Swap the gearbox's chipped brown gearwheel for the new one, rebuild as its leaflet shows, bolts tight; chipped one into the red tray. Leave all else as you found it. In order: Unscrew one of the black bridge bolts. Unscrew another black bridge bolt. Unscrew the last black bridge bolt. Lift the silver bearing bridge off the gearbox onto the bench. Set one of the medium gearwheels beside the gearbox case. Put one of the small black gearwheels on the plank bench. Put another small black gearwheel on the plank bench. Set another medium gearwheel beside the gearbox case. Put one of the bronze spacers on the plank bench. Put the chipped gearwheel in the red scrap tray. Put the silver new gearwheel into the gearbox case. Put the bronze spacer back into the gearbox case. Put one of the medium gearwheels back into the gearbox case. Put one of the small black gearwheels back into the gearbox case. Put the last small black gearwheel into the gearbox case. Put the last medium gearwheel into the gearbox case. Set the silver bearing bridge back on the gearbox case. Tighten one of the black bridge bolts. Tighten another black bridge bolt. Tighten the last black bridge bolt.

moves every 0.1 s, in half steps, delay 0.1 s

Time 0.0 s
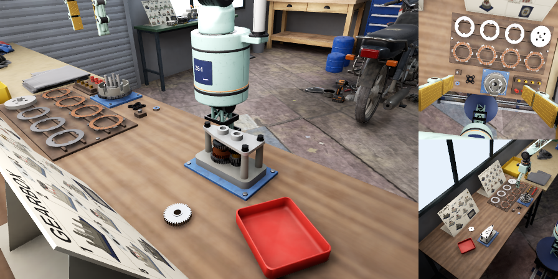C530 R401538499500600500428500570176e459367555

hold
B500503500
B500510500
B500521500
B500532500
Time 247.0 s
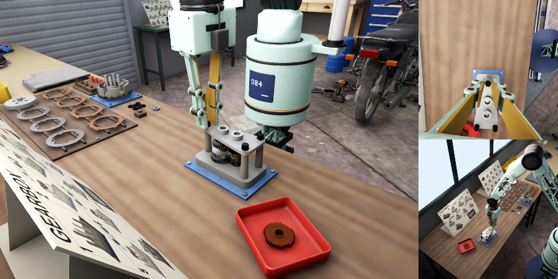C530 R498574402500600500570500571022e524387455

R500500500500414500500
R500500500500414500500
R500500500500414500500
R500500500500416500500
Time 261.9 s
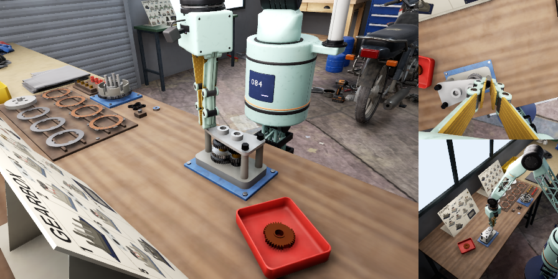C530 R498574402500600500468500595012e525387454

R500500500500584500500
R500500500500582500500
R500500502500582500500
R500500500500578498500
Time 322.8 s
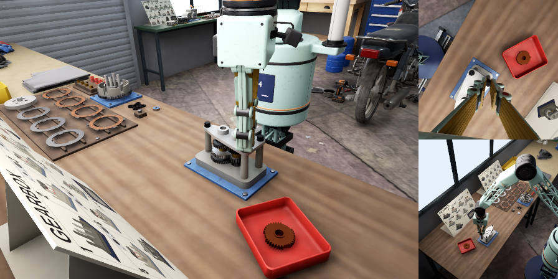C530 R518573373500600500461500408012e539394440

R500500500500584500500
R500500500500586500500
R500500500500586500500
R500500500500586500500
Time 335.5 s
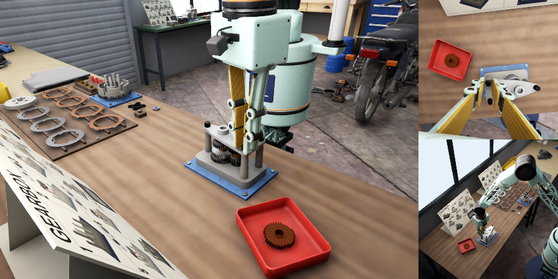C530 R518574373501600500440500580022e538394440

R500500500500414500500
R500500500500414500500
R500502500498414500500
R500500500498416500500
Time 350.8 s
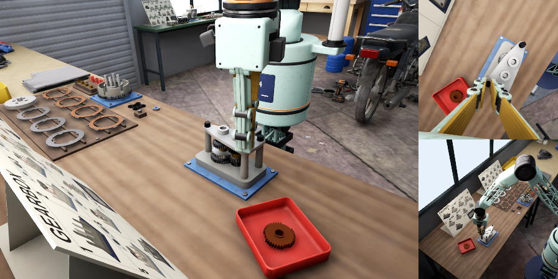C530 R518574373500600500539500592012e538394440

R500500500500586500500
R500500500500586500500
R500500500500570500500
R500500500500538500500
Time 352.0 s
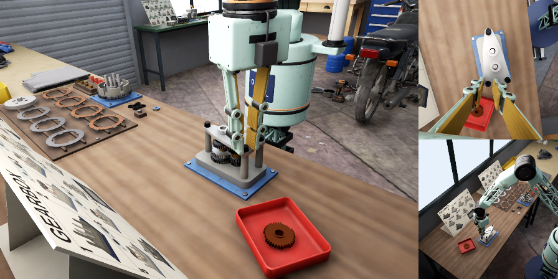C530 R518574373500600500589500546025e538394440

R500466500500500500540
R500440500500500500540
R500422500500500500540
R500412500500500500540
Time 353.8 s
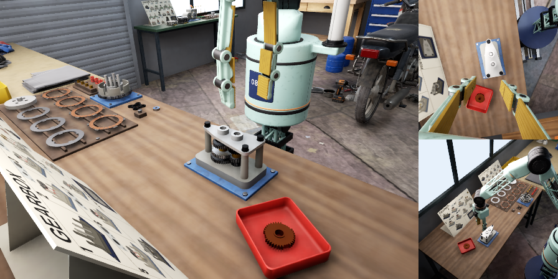C530 R518547373500600500589500546070e543381456

done
